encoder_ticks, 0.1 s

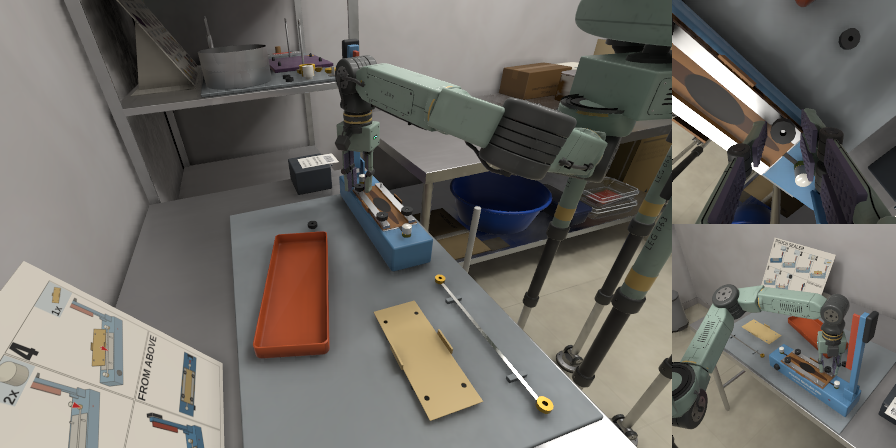R joints -46 109 79 102 69 96 -117, 699 -68 909, 0 0 -100, 85 -53 0, 34. Torso joints 563. Base. Camera 748 674 1281, 2 -84 -55, -100 2 -6
1522,3289,2951,3209,2834,3139,719,34,563,0,0,2048

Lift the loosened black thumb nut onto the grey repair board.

1531,3250,2920,3208,2864,3177,1024,34,562,0,0,2048
